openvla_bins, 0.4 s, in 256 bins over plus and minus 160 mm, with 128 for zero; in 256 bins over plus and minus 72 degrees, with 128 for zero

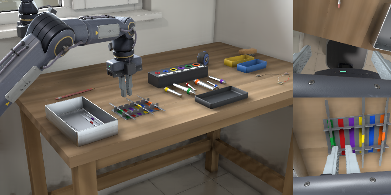R -69 -17 1291, 4 92 40, 82 -26 51, 11. L -383 -137 1303, 1 93 38, 68 27 -68, 110. Camera 549, -1 -93 -38

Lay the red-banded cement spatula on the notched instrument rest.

68 143 89 127 127 130 26 128 128 128 128 128 128 255
